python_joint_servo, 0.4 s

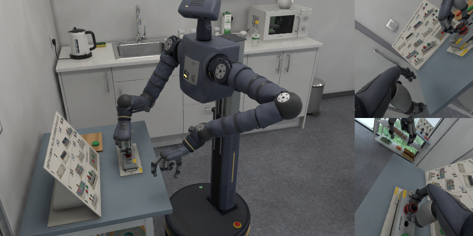R joints 29 9 -41 103 -146 80 172, 479 39 77, 0 1 -100, 54 84 1, 21, tips 15 27 124, 24 63 125, 6 64 125, -10 43 56, -22 42 51. L joints 21 91 -56 133 1 -34 69, 438 329 122, 34 10 -94, -89 36 -29, 66, tips 15 -6 125, 24 -87 125, 7 -87 125, -10 -40 66, -21 -39 59. Torso joints 745. Base. Camera 873 1213 897, -43 -77 -48, -87 50 -2
right.servo_j([0.502, 0.164, -0.717, 1.798, -2.549, 1.398, 3.006])
right.gripper.move(0.021)
right.move_thumb(0.015, 0.027, 0.124)
right.move_index(0.024, 0.063, 0.125)
right.move_middle(0.006, 0.064, 0.125)
right.move_ring(-0.010, 0.043, 0.056)
right.move_little(-0.022, 0.042, 0.051)
left.servo_j([0.372, 1.581, -0.977, 2.316, 0.023, -0.599, 1.206])
left.gripper.move(0.066)
left.move_thumb(0.015, -0.006, 0.125)
left.move_index(0.024, -0.087, 0.125)
left.move_middle(0.007, -0.087, 0.125)
left.move_ring(-0.010, -0.040, 0.066)
left.move_little(-0.021, -0.039, 0.059)
torso.move(0.745)
base.move(0.000, 0.000, 0.000)

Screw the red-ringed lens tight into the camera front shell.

right.servo_j([0.491, 0.145, -0.703, 1.798, -2.581, 1.417, 3.012])
right.gripper.move(0.007)
right.move_thumb(0.018, 0.047, 0.118)
right.move_index(0.023, 0.054, 0.122)
right.move_middle(0.006, 0.055, 0.121)
right.move_ring(-0.010, 0.044, 0.055)
right.move_little(-0.021, 0.041, 0.052)
left.servo_j([0.371, 1.581, -0.978, 2.314, 0.021, -0.596, 1.208])
left.move_index(0.024, -0.086, 0.125)
base.move(0.000, 0.000, -0.001)
